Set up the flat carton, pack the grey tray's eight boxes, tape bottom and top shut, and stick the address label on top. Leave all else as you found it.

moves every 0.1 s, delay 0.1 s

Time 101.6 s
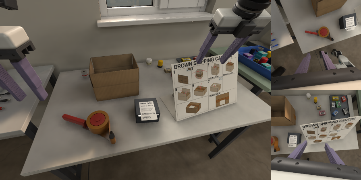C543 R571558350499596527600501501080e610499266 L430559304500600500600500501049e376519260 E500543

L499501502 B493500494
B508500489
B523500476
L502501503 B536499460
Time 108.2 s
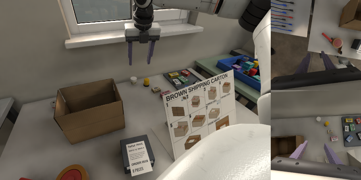C540 R511572381499597523600501502074e575509325 L396561244500600500578500562049e379520176 E462540

R546539521498531500500
R545541520498531500500
R543543518499532500500
R541545517500532500497e505521503
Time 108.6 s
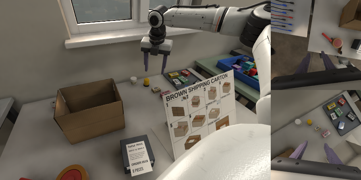C540 R531591389509598518589501455074e580519326 L396561244500600500578500562049e379520176 E462540

R540547516499531500500
R537548516499531501500
R532548514500529501500
R527546511500525501500
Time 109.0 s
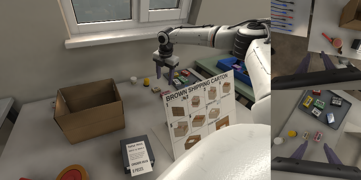C540 R547612396515598511559500419071e578528328 L396561244500600500578500562049e379520176 E462540

R518535508500517501500
R510522505501510500500
R504510502501504500500
hold
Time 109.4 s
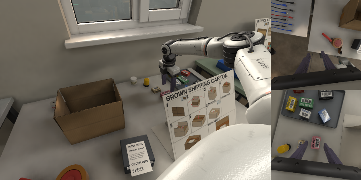C540 R553623398516598508543500410071e576533330 L396561244500600500578500562049e379520176 E462540

R500500500500500500500
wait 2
R499506500
R499514500
R500522500
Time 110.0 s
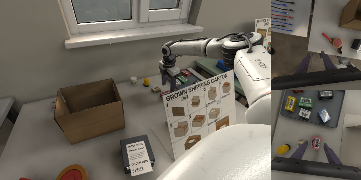C540 R553626398516598508543500410071e575535330 L396561244500600500578500562049e379520176 E462540

R500528500e491510503
R499527500e489509503
R499521500
R500514500
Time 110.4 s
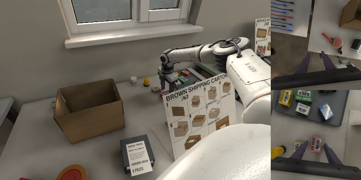C540 R553636398516598508543500410071e571539331 L396561244500600500578500562049e379520176 E462540

R500509500501500500468
hold
hold
hold
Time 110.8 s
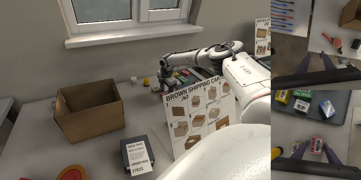C540 R552639398516598508543501410071e570540331 L396561244500600500578500562049e379520176 E462540

hold
hold
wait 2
R499499500
R497495499
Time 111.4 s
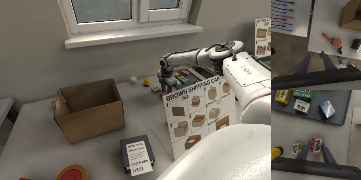C540 R552639398516598508543501410048e570540331 L396561244500600500578500562049e379520176 E462540

R494488497
R487478493
R478468490499501500500
R469461485
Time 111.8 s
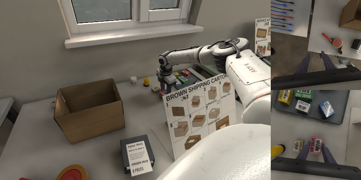C540 R546630396516598508542501409048e572535331 L396560244500600500578500562049e379520176 E462540

R462458481499502500500
R457457479500502500500e491477501
R453458477e486476501
R451459476499502500500
